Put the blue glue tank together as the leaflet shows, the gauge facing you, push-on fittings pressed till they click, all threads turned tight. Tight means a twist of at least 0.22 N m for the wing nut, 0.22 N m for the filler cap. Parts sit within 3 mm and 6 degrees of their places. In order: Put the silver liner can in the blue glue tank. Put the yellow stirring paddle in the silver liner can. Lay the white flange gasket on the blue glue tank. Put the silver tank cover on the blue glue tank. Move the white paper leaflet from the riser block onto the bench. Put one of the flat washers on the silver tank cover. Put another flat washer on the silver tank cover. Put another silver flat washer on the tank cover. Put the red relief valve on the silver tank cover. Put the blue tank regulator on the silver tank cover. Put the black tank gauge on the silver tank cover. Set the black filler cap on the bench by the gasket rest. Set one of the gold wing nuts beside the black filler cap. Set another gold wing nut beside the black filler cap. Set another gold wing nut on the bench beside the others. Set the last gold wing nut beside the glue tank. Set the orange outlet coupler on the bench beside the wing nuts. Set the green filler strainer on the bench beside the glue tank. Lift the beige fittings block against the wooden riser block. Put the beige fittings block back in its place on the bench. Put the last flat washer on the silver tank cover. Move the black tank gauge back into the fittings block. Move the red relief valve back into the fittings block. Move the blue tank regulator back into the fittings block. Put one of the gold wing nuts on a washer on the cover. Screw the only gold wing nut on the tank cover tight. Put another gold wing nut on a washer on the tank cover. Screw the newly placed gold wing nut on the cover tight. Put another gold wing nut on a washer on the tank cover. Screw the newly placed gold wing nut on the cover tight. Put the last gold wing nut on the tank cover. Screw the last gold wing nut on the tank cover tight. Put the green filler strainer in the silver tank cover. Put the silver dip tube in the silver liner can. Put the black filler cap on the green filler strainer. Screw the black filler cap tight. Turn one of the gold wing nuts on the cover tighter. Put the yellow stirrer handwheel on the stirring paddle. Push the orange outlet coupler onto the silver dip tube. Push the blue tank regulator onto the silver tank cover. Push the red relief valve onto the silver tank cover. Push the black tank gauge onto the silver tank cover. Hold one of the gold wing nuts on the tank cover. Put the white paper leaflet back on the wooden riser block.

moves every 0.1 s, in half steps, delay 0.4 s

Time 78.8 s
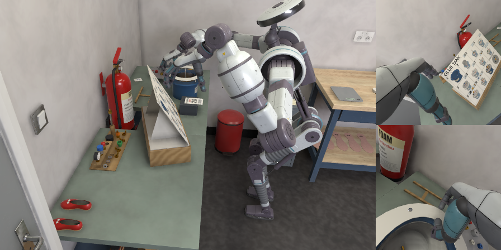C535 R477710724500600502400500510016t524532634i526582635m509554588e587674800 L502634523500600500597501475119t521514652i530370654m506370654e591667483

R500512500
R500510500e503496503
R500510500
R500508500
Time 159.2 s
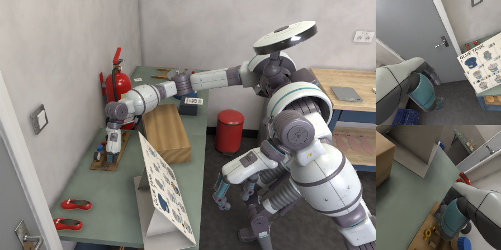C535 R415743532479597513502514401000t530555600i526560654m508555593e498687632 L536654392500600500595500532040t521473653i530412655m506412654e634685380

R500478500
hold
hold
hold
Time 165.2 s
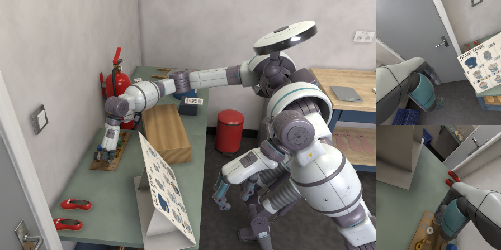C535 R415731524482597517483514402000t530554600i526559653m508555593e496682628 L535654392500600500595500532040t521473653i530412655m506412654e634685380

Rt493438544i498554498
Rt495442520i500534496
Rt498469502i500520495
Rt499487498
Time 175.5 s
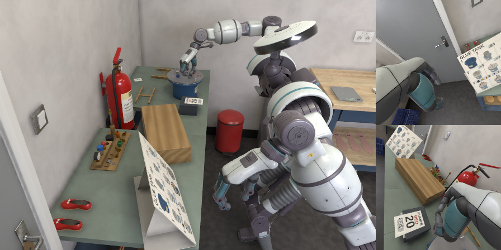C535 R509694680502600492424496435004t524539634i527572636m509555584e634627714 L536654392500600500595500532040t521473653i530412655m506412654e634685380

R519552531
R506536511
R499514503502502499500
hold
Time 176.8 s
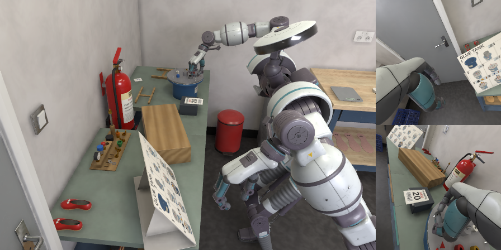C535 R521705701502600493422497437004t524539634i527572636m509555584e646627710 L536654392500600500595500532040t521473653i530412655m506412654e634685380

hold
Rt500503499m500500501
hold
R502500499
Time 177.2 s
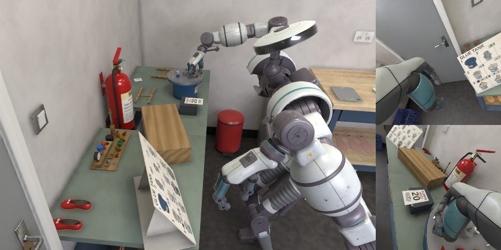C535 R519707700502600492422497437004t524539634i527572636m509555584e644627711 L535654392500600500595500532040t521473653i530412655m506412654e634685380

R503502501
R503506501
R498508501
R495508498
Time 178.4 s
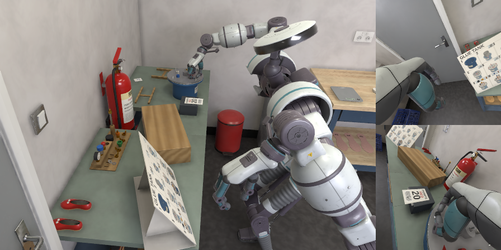C535 R519709700502600493422497437004t524539634i527572635m509555585e644627711 L536654392500600500595500532040t521473653i530412655m506412654e634685380

R500508500
R500516500
R500520500
R500516500
R500510500
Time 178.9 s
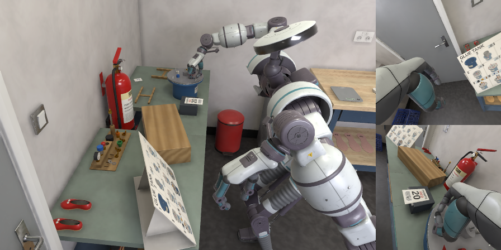C535 R519709700502600492422497437004t524539634i527572635m509555585e644627711 L536654392500600500595500532040t521473653i530412655m506412654e634685380

Rt500503499i501498500
Rt500501500i500499500
Rt500499500i500501500
hold
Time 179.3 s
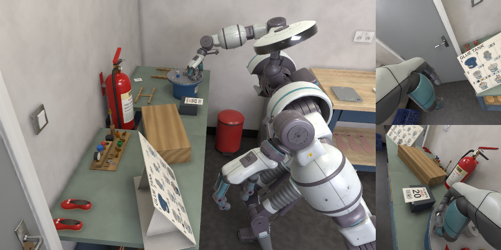C535 R519712700502600492422497437004t524539634i527572635m509555585e643628711 L536654392500600500595500532040t521473653i530412655m506412654e634685380

Rt500498500
Rt500498500i500502500
Rt500496500i499504500
Rt500495500i499504500
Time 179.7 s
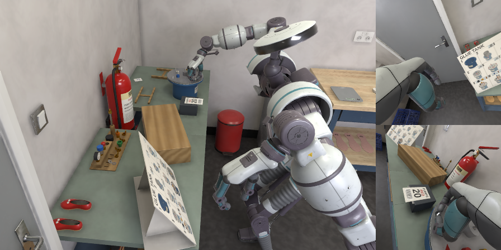C535 R519713700502600492422497437004t524539634i527572636m509555585e643628711 L536654392500600500595500532040t521473653i530412655m506412654e634685380

hold
Rt500498500
R500496500
R500474500
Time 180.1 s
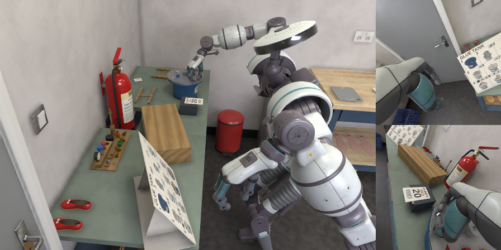C535 R519713700502600493422497437007t524537634i527574635m509555585e643628711 L536654392500600500595500532040t521473653i530412655m506412654e634685380

R499450498t500499500i499504500m500500503
R492440486i499506500m500500505
R483444468500498500500t501500500m500500506e494500501
R464456442t500501500
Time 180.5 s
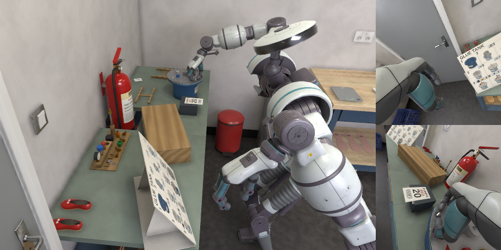C535 R519713700502600493422497437012t524533633i526577635m509555585e643628711 L536654392500600500595500532040t521473653i530412655m506412654e634685380

R447470420500496500500m500500503
R439484406
R439494401
R440500403498496501500
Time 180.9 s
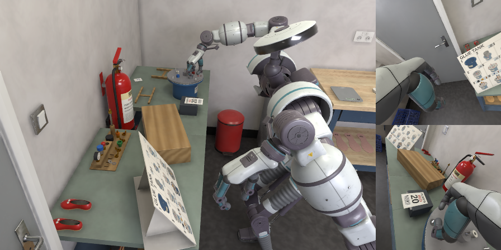C535 R518702697502600493423497437015t524533633i526582636m509554590e644627711 L536654392500600500595500532040t521473653i530412655m506412654e634685380

R440504403
R440508403499496503500
R440510403499496503500
R440512403499494503500
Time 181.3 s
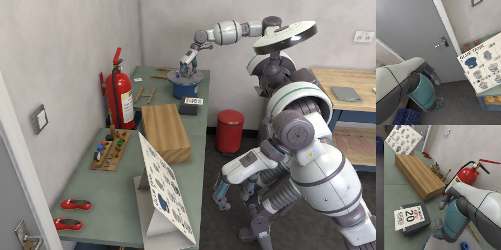C535 R508698682502600493424497435015t524534633i526583636m509554593e633628714 L536654392500600500595500532040t521473653i530412655m506412654e634685380

R440514403
R441516405501494502500
R442518404501494502500
R441518405499494503500
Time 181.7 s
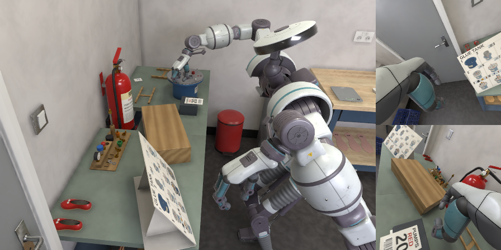C535 R496699662502600493425497433015t524534633i526583636m509554593e617634717 L536654392500600500595500532040t521473653i530412655m506412654e634685380

R441518405499494503500
R441520405501492502500
R441520405501492502500e391564469
R441522405501494502500e396554464
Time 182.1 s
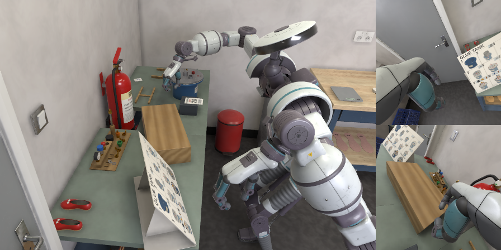C535 R483702642502600494428497430015t524534633i526583636m509554593e596646718 L536654392500600500595500532040t521473653i530412655m506412654e634685380

R441522405499494503500
R442524404499494503500
R441522405499492503500
R441522405501492502500
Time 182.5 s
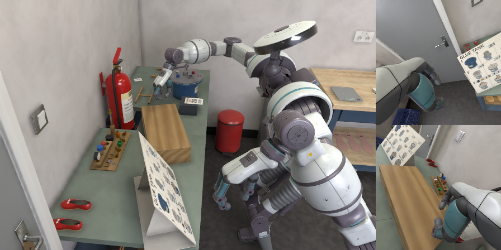C535 R471706623502600494432497427015t524534633i526583636m509554593e574661713 L536654392500600500595500532040t521473653i530412655m506412654e634685380

R442524407501494502500
R443526406502494504500e412532432
R443524406
R441522405499494503500
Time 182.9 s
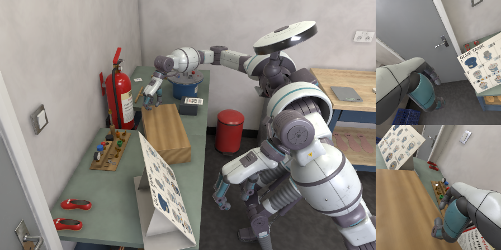C535 R457711601501600494436496424015t524534633i526583636m509554593e553672703 L536654392500600500595500532040t521473653i530412655m506412654e634685380

R442524407499494503500
R442526407
R442528407499496503500e435520419
R442528407499496503500e438516417
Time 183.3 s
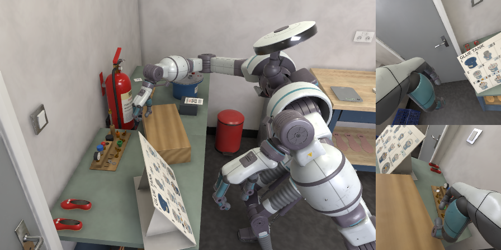C535 R447715584501600495439497421015t524534633i526583636m509554593e534679689 L535654392500600500595500532040t521473653i530412655m506412654e634685380

R442528407e441514414
R442530407501498502500
R441532409
R445538412499496503500
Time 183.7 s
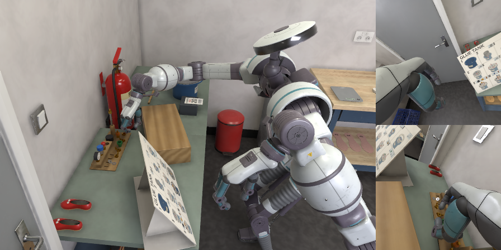C535 R433721562501600495442496418015t524534633i526583636m509554593e519685672 L536654392500600500595500532040t521473653i530412655m506412654e634685380

R448544419
R460548440
R475546463500500504500
R489530488
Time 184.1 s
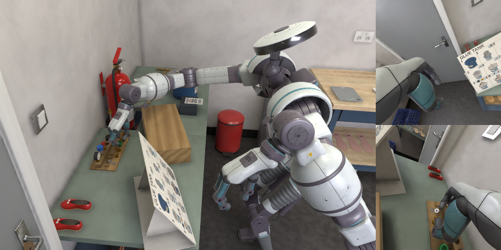C535 R421727543501600495444497417015t524534633i526583636m509554593e507688653 L536654392500600500595500532040t521473653i530412655m506412654e634685380

hold
hold
R501500502500500500500
R501504502e499494503
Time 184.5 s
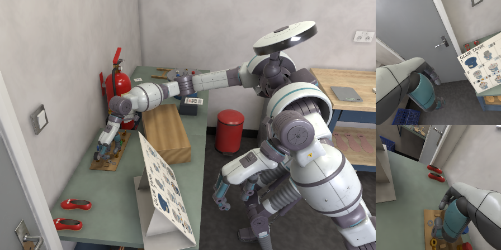C535 R413736529500600495445496416015t524534633i526583636m509554593e502692638 L535654392500600500595500532040t521473653i530412655m506412654e634685380

R504520507
R509536516
R509546516
R503542510
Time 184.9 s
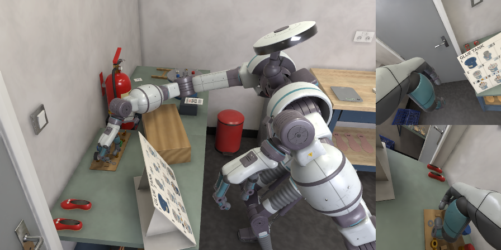C535 R413737529499600495445496416015t524534633i526583636m509554593e502693638 L536654392500600500595500532040t521473653i530412655m506412654e634685380

R501534502
R502526499
R499512498
R500504500
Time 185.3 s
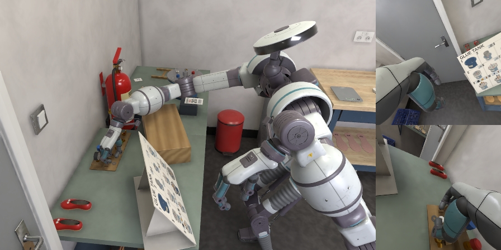C535 R414742531499600495445496416015t524534633i526583636m509554593e504695640 L536654392500600500595500532040t521473653i530412655m506412654e634685380

hold
hold
hold
hold
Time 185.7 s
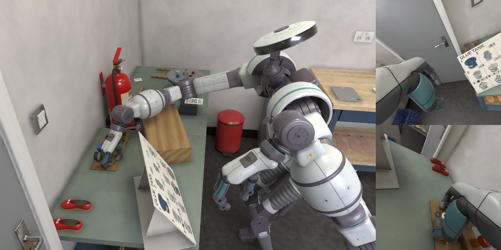C535 R414749532499600495445496416015t524534633i526583635m509554593e505697639 L536654392500600500595500532040t521473653i530412655m506412654e634685380

R500502500
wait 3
R500504500t500501500i500498500
Rt500505500i500495500
hold
Ri500495500
Ri501495500
Ri501495500
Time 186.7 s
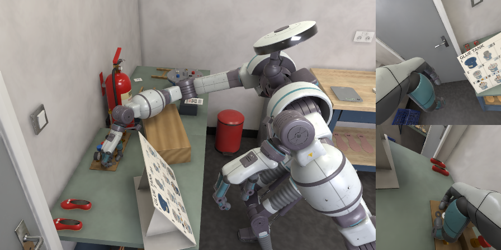C535 R414749532499600495445495416014t524534633i526582635m509554593e505698639 L536654392500600500595500532040t521473653i530412655m506412654e634685380

R499502498t500502500i501495500
Rt500503500i500495500
Rt500504500i500495500
Rt500500499i500499499
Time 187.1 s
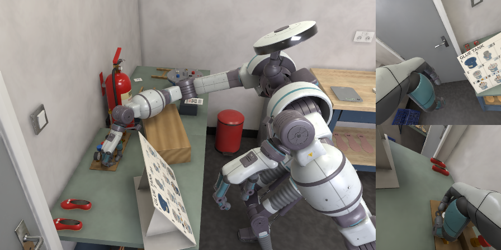C535 R414749532499600495445496416007t524538634i526576635m509554593e505698639 L536654392500600500595500532040t521473653i530412655m506412654e634685380

Rt501502498i501497498m500500498
R498502501t501503497m500499496
Rt501504498i501496498
Rt500505499m500500496
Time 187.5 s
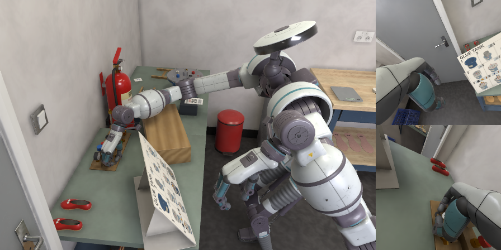C535 R414749532499600495446496416004t524539634i527572637m509554593e505698639 L536654392500600500595500532040t521473653i530412655m506412654e634685380

Rm500500496
Rt500503499i500497499m500500496
Rm500500497
R500496500
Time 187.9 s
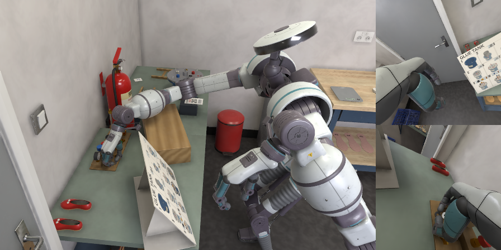C535 R414749532499600495445496416004t524539633i527572636m509554589e505698639 L536654392500600500595500532040t521473653i530412655m506412654e634685380

R500474500
R503444505500502500500
R514422525500506500500
R527420549500508500500
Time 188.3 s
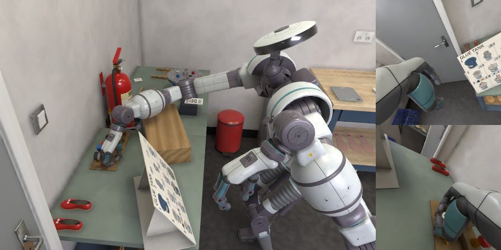C535 R414749532499600495446496416004t524539634i527572636m509554585e505698639 L536654392500600500595500532040t521473653i530412655m506412654e634685380

R538428573500510500500e525466582
R544440588500512500500
R549452597501512497500m500500501
R552460599501514497500t500504499i501496498m500501500
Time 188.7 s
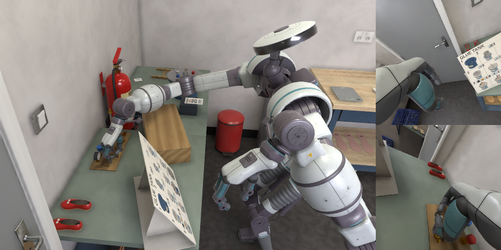C535 R416737535499600495443496418004t524539633i527572636m509554584e505694642 L535654392500600500595500532040t521473653i530412655m506412654e634685380

R555464600501514497500m500501499
R556468602499516498500m500501498
R555470604499516498500t500504498m500500497e570472589
R555472604502518499500e573466587
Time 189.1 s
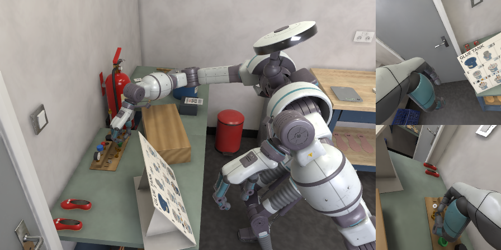C535 R425726552498600496437496423004t524539633i527572636m509554585e512689660 L536654392500600500595500532040t521473653i530412655m506412654e634685380

R554472603502520499500e575464582
R554476603501522497500e582468578
R554476603501524497500e587466575
R554474603501524497500e589458570
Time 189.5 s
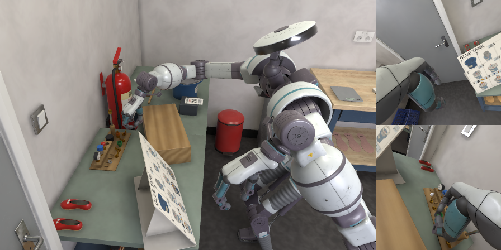C535 R436719573497600496428495431005t524539634i527572636m509555582e526685679 L536654392500600500595500532040t521473653i530412655m506412654e634685380

R556478602502526499500
R554476603502528499500
R554478603502528499500
R554476603499530498500
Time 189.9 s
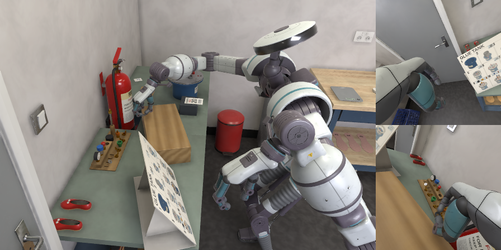C535 R447714594497600497418495443004t524539634i527572636m509555581e542677696 L536654392500600500595500532040t521473653i530412655m506412654e634685380

R556478602499530498500t500503499
R554478603502530499500i500497499m500500502
R554480603502530499500
R554480603502532499500m500500503
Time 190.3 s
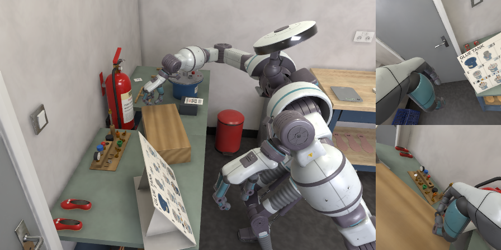C535 R459709615496600498408495460004t524539634i527572636m509555581e562668708 L536654392500600500595500532040t521473653i530412655m506412654e634685380

R556480602502532499500
R554480603502530499500
R554482603501528497500e599436502
R555482604501528497500e601442497
